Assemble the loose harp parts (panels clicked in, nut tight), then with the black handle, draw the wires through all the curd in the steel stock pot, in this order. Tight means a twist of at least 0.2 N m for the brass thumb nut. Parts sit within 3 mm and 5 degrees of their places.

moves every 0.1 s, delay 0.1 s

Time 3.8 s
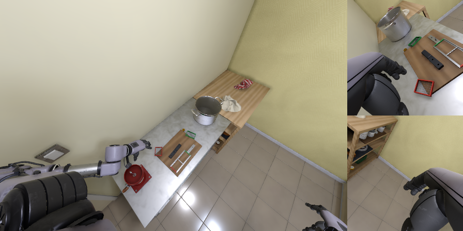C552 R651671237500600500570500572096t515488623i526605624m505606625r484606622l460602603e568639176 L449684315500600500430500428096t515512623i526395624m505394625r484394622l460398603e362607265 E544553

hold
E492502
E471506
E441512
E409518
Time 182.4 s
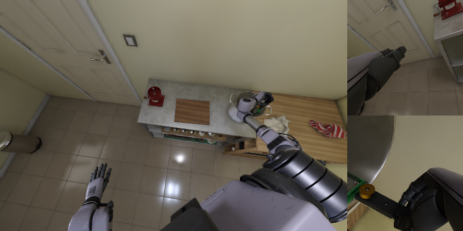C569 R657682348594526478522505598019t515529624i522564626m505563625r488562621l469561609e616631263 L409686221500600500540500408028t555396574i530357597m505350606r480356597l456380589e451629124 E468569

R464499509
R464499509
R464500509
R465499509
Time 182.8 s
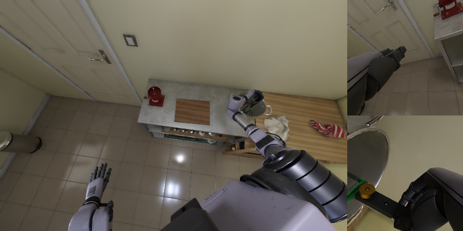C569 R644682351594526478522505598019t515529624i522564626m505563625r488562621l469561609e607637265 L409686221500600500540500408028t555396574i530357597m505350606r480356597l456380589e451629125 E468569

R465499509
R464499509
R471500512
R481500518
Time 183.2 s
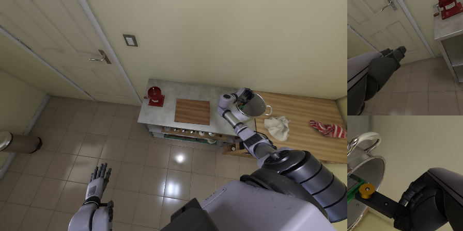C569 R629682355594526478521505598019t515529624i522564626m505563625r488562621l469561609e596642268 L409686221500600500540500408028t555396574i530357597m505350606r480356597l456380589e451629125 E468569

R490499524
R494499526501500501500
R504499517
R519499503
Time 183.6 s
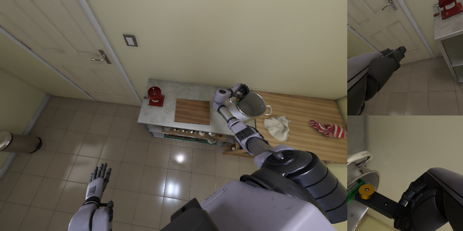C569 R628682364594527478522505597019t515529624i522564626m505563625r488562621l469561609e589641276 L409686221500600500540500408028t555396574i530357597m505350606r480356597l456380589e451629124 E468569

R531499494
R534499492
R534499492
R533499492
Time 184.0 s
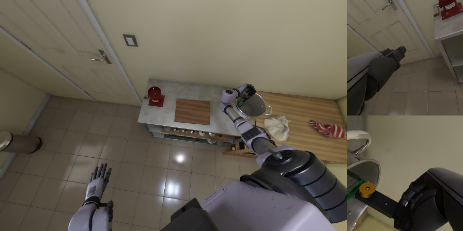C569 R641682361594527478522505598019t515529624i522564626m505563625r488562622l469561609e599638274 L409686221500600500540500408028t555396574i530357597m505350606r480356597l456380589e451629124 E468569

R533499492
R533499493500500499500
R533499493
R532499492
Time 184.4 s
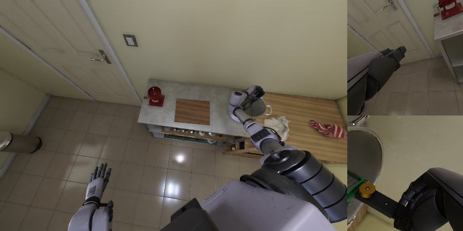C569 R656682358594527478522504598019t515529624i522564626m505563625r488562622l469561609e607634271 L409686221500600500540500408028t555396574i530357597m505350606r480356597l456380589e451629124 E468569

R532499492
R532499492t505549471l500497500
R532499493
R533499492
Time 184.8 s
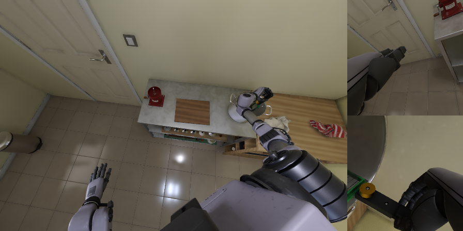C569 R670682355594527478522504598019t515529624i522564626m505563625r488562622l469561609e614630270 L409686221500600500540500408028t555396574i530357597m505350606r480356597l456380589e451629124 E468569

R525499494l500496499
R512499497
hold
hold
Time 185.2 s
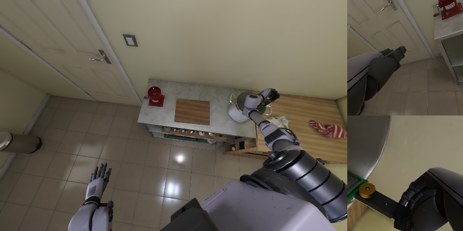C569 R674682353594527478522504598019t515529624i522564626m505563625r488562622l469561609e617628270 L409686221500600500540500408028t555396574i530357597m505350606r480356597l456380589e451629124 E468569

hold
hold
hold
R499500501
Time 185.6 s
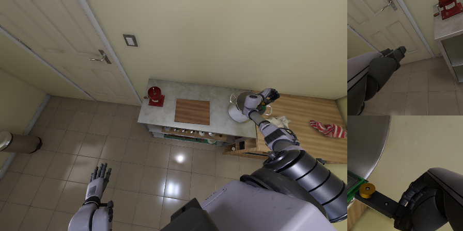C569 R674682353594527478522504598019t515529624i522564626m505563625r488562622l469561609e617628270 L409686221500600500540500408028t555396574i530357597m505350606r480356597l456380589e451629124 E468569

hold
hold
hold
R498499510
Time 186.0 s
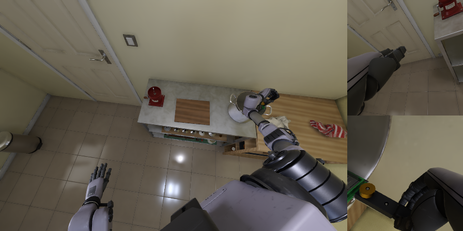C569 R674682354594527478522505598019t515529624i522564626m505563625r488562622l469561609e616628270 L409686221500600500540500408028t555396574i530357597m505350606r480356597l456380589e451629124 E468569

R496500520
R493499526
R490499524
R480499518
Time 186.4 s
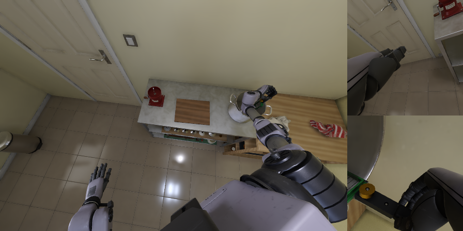C569 R671683363594527478522505597019t515529624i522564626m505563625r488562622l469561609e607630279 L409686221500600500540500408028t555396574i530357597m505350606r480356597l456380589e451629124 E468569

R470499512
R465500509
R463499509
R463499509
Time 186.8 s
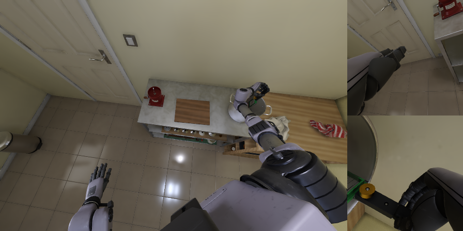C569 R656682367594526478521504598019t515529624i522564626m505563625r488562621l469561609e601633281 L409686221500600500540500408028t555396574i530357597m505350606r480356597l456380589e451629125 E468569

R465499509
R464500509
R464499509
R464499509
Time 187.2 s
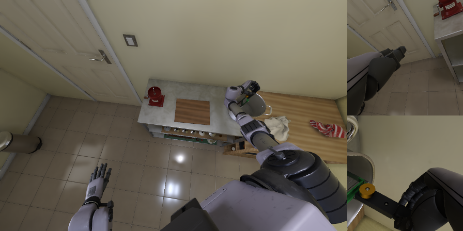C569 R640682371594527478521504598019t515529624i522564626m505563625r488562621l469561609e592636283 L409686221500600500540500408028t555396574i530357597m505350606r480356597l456380589e451629124 E468569

R469500510m500484493l499497499
R493500512
R517499514
R533498512i497470486l499498500
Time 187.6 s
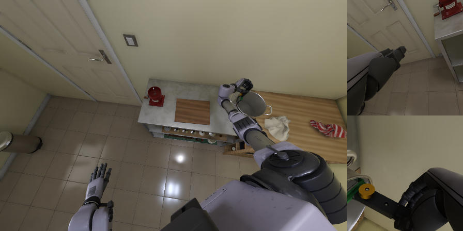C569 R638683375594527478522505598019t515529624i522563625m505563625r488562622l469561609e586635289 L409686221500600500540500408028t555396574i530357597m505350606r480356597l456380589e451629125 E468569

R534498509l499498500
R534500503l499497499
R534499499l499496499
R535499493l499497499
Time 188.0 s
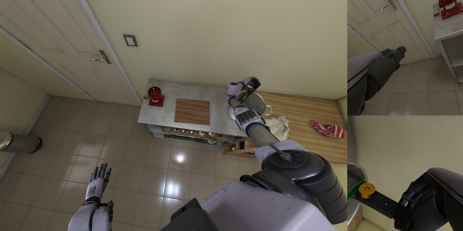C569 R653683377594527478522505597019t515529624i522564626m505563625r488562622l469561609e589629294 L409686221500600500540500408028t555396574i530357597m505350606r480356597l456380589e451629124 E468569

R533499489i497470485l499498500
R530500483l499498500
R528499480l499498500
R525499475l499497499
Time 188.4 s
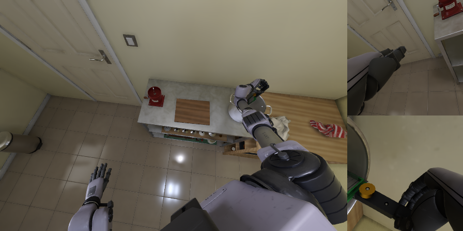C569 R666683371594527478522504598019t515529624i522563625m505563625r488562622l469562609e598630288 L409686221500600500540500408028t555396574i530357597m505350606r480356597l456380589e451629124 E468569

R520499476l499497499
R506499493l499497499
R490499512l499498500
R475499518l499498500
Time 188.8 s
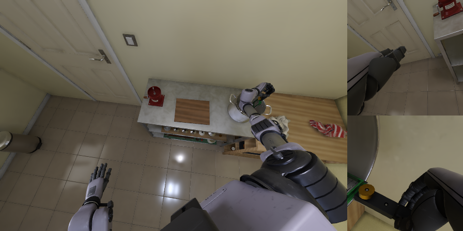C569 R667682368594527478521504598019t515529624i522563625m505563625r488562622l469562609e603630284 L409686221500600500540500408028t555396574i530357597m505350606r480356597l456380589e451629125 E468569

R468500513l499498500
R466500509l499497500
R465499509l499497499
R465499509l499497499
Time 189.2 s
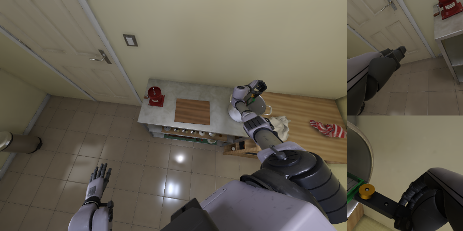C569 R653683372594527478521504598019t515529624i522563625m505563625r488562622l469561609e596632286 L409686221500600500540500408028t555396574i530357597m505350606r480356597l456380589e451629125 E468569

R465499509l499497499
R465499509l499498500
R468499509l499499500
R479500505l499498500
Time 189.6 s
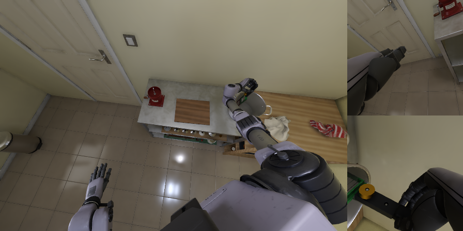C569 R640682375594527478521504598019t515529624i522563625m505563625r488562622l469562609e587634289 L409686221500600500540500408028t555396574i530357597m505350606r480356597l456380589e451629124 E468569

Rl499498500
R501499500l499498500
Rl499497499
Rl499497499
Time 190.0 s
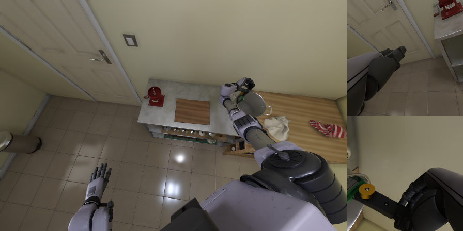C569 R638682375594527478522504598019t515529624i522563625m505563625r488562622l469562609e586635289 L409686221500600500540500408028t555396574i530357597m505350606r480356597l456380589e451629124 E468569

Rl499497499
Rt507549472l499498500
Rl499498500
R495499498l499498500
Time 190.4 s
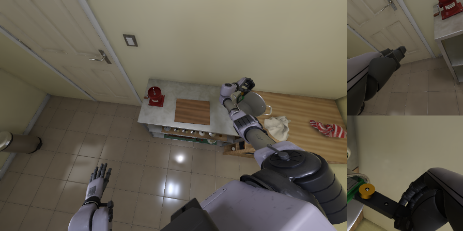C569 R638682375594527478522504598019t515529624i522563625m505563625r488562622l469562609e586635289 L409686221500600500540500408028t555396574i530357597m505350606r480356597l456380589e451629124 E468569

R485499493l499498500
R478500487l499498500
R478500483l499498500
R491500485l499497499
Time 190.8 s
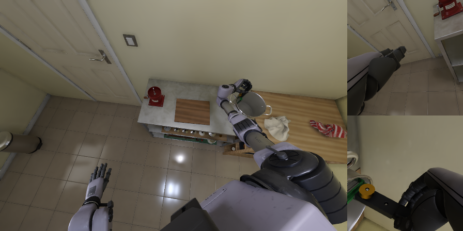C569 R631682371594527478521504598019t515529624i522564625m505563625r488562621l469561609e587638283 L409686221500600500540500408028t555396574i530357597m505350606r480356597l456380589e451629124 E468569

R513499489l499497499
R531498492r500493498l499498500
R537498492l499499500
R536500491l499498500
